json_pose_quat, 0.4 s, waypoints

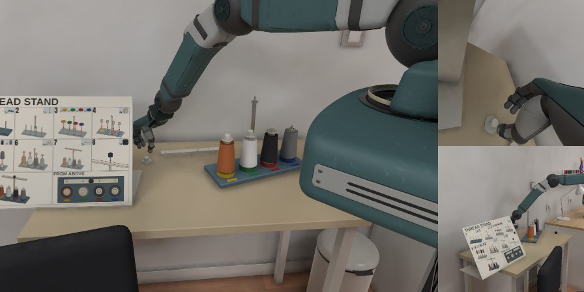R 783 -100 839, 10 -11 -99, 99 -3 10, 30, tips 15 25 124, 24 69 125, 6 70 125. Base. Camera 22 497 1309, 54 -72 -44, -79 -61 3
{"arm": {"position": [0.783, -0.100, 0.839], "rotation": [0.072, 0.718, 0.692, -0.002], "gripper": 0.030, "thumb": [0.015, 0.025, 0.124], "index": [0.024, 0.069, 0.125], "middle": [0.006, 0.070, 0.125]}, "base": [0.000, 0.000, 0.000]}

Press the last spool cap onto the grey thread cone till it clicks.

{"arm": {"position": [0.784, -0.101, 0.833], "rotation": [0.074, 0.718, 0.692, 0.001], "thumb": [0.015, 0.024, 0.124]}, "base": [0.000, 0.000, -0.001]}
